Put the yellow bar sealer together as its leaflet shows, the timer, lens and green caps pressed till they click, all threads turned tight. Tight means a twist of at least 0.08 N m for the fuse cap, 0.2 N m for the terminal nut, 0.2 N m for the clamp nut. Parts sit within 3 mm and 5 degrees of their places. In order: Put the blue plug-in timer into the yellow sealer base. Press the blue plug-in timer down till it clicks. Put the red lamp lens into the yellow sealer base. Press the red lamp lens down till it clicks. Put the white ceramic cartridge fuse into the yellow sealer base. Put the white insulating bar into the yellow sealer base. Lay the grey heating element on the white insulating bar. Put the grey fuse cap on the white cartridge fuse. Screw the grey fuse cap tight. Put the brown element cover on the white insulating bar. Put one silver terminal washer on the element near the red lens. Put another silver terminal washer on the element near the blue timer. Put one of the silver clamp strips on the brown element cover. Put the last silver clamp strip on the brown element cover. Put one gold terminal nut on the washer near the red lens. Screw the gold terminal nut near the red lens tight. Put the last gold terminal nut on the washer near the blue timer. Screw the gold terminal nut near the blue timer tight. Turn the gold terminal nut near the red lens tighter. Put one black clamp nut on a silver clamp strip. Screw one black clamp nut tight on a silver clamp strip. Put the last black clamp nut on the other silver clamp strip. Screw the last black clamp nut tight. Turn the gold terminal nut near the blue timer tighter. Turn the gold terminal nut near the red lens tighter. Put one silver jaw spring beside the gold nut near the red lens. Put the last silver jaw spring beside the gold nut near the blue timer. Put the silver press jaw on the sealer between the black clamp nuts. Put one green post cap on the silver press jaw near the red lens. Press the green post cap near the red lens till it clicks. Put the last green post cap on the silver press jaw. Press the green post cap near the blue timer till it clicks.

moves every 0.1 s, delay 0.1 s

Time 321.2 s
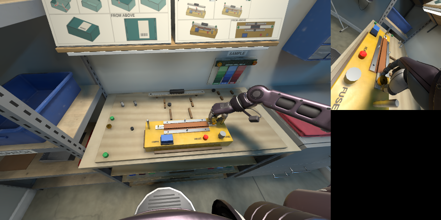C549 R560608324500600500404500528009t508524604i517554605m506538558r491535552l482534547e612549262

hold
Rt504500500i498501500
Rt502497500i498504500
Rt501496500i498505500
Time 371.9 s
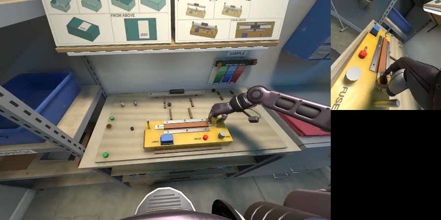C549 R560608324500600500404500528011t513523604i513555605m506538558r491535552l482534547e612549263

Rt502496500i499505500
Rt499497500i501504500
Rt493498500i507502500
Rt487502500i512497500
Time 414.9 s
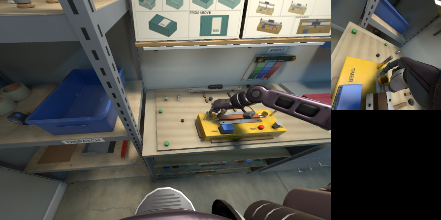C549 R563608332501600500414500552006t504527605i522554605m505537558r492534552l482535547e611548264

Rt511511497i494490497
Rt510512496i496489497
Rt505500500i496500500
Rt503498500i498502500
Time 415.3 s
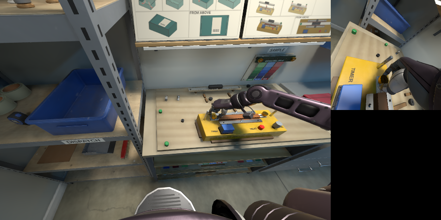C549 R563608332501600500414500552010t512525605i514557606m505537558r492534552l482535547e611548263

Rt501495500i499504500
Rt499496500i502503500
Rt493498500i507501500
Rt487503500i512497500
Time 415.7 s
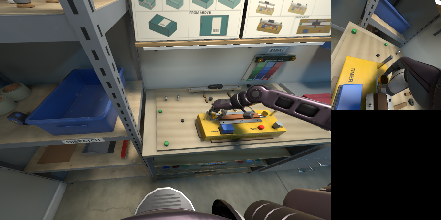C549 R563608332501600500414500552016t513521605i513561606m505537558r492534552l482535547e611548264

Rt485507499i514494499
Rt490508499i509493499
Rt499510499i502491499
Rt507511499i495489498
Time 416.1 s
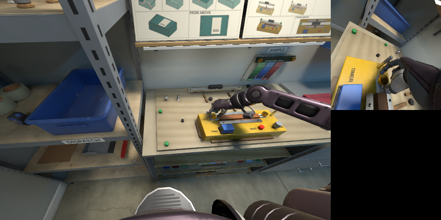C549 R563608332501600500414500552007t498527604i528554605m505537558r492534552l482535547e611548264

Rt510512499i493488497
Rt510507500i494492498
Rt510507499
Rt511507499i495492497
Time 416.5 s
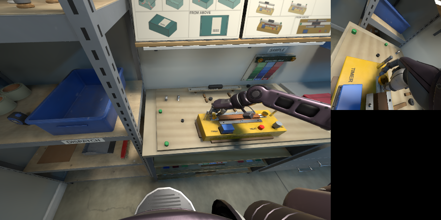C549 R563608332501600500415500552002t501530605i524552605m505537558r492534552l482535547e611548264

Rt511508498i494492497
Rt511508497i493492496
Rt512509496i493491496
Rt512510496
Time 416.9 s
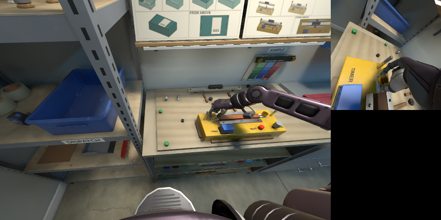C549 R563608332501600500414500552007t505527605i520555606m505537558r492534552l482535547e611548264

Ri496489496
Rt508513497i497488497
Rt503499500i497501500
Rt502496500i499504500
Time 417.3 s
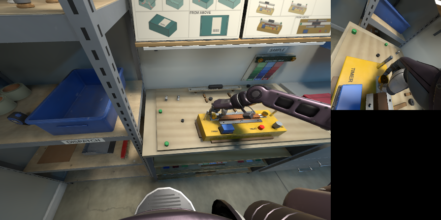C549 R563608332501600500414500552010t513525605i513557605m505537558r492534552l482535547e611548263

Rt500496500i500504500
Rt496497500i505503500
Rt489501500i510499500
Rt485505500i514495500
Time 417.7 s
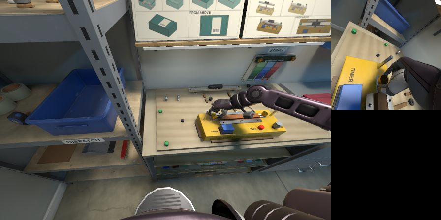C549 R563608332501600500414500552016t512521605i515561606m505537558r492534552l482535547e611548263

Rt487507500i512493500
Rt495509499i505492499
Rt504511499i497490498
Rt510513498i493488497
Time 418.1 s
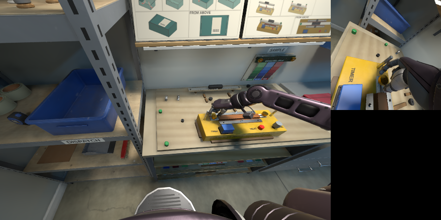C549 R563608332501600500414500552004t499528605i528553605m505537558r492534552l482535547e611548263

Rt511508500i494491498
hold
Rt510507499i494492497
Rt511508498
